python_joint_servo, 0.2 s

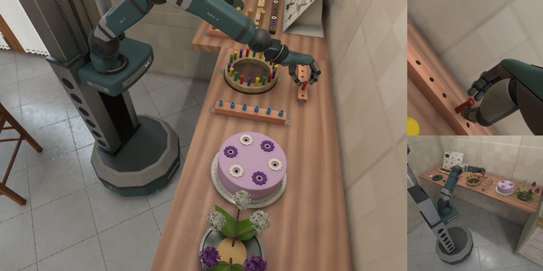R joints -13 42 76 0 -12, 814 182 926, 45 -2 -89, 83 36 42, 22, tips 15 29 124, 21 65 125, 4 66 125. Torso joints 489. Base. Camera 802 -609 1537, -27 53 -80, 89 45 0
arm.servo_j([-0.227, 0.732, 1.325, -0.007, -0.211])
arm.gripper.move(0.022)
arm.move_thumb(0.015, 0.029, 0.124)
arm.move_index(0.021, 0.065, 0.125)
arm.move_middle(0.004, 0.066, 0.125)
torso.move(0.489)
base.move(0.000, 0.000, 0.000)

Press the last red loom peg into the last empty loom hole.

arm.servo_j([-0.227, 0.735, 1.322, -0.007, -0.211])
arm.move_thumb(0.015, 0.028, 0.124)
arm.move_middle(0.004, 0.065, 0.125)
